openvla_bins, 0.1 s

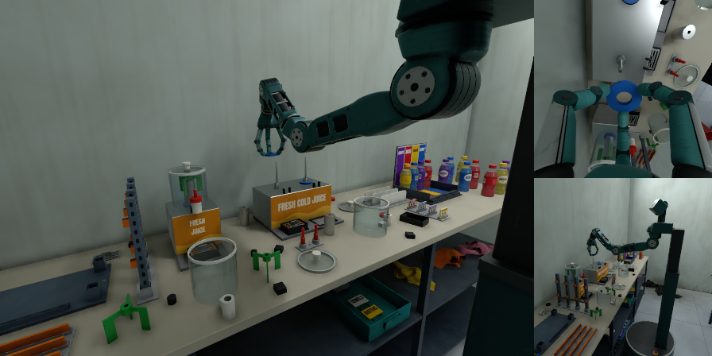R 13 -106 992, 5 97 24, 12 23 -97, 48, tips 0 -31 152, 29 17 152, -29 17 152. Base. Camera 452, -4 -97 -24

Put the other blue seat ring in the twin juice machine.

133 140 137 128 131 129 58 128 128 128 128 128 128 128 128 128 128 128 128
